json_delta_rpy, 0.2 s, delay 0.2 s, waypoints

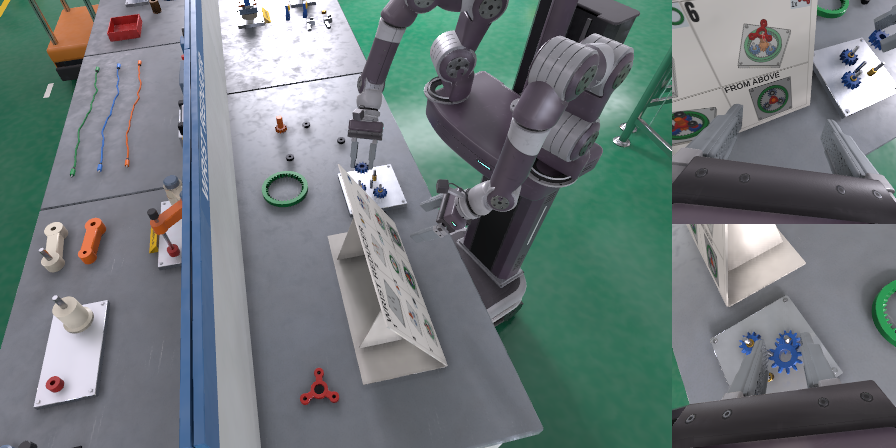R 359 -178 94, 46 49 -74, 74 -67 2, 40. L 356 93 112, 44 -56 -71, -78 -62 1, 94. Base. Camera 873 603 974, -30 -56 -77, -85 52 -4

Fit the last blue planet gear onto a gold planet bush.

{"right": {"position": {"x": -41.5, "y": 8.7, "z": -12.0}, "rotation": {"roll": 0.0, "pitch": 0.4, "yaw": 6.3}, "grip": 0.00}, "left": {"position": {"x": 0.2, "y": -0.1, "z": -0.1}, "rotation": {"roll": 0.0, "pitch": 0.1, "yaw": -0.9}}}
